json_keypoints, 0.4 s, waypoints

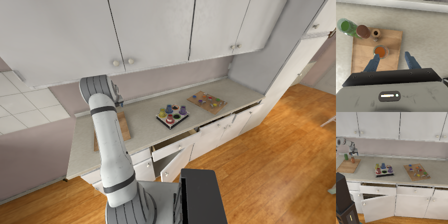R 390 -636 162, 26 -30 -92, -76 -65 0, 73. Base. Head -87 41. Camera -72 66 742, 4 -75 -66, -100 -5 0
{"arm": {"points": [358.7, -599.3, 271.9, 425.0, -605.6, 161.9, 354.9, -666.3, 162.1]}, "base": [0.0, 0.0, 0.000], "head": [-1.517, 0.714]}

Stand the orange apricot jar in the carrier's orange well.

{"arm": {"points": [406.0, -591.6, 249.9, 474.1, -592.2, 140.8, 410.1, -659.3, 140.6]}, "base": [-0.3, 0.0, 0.000]}
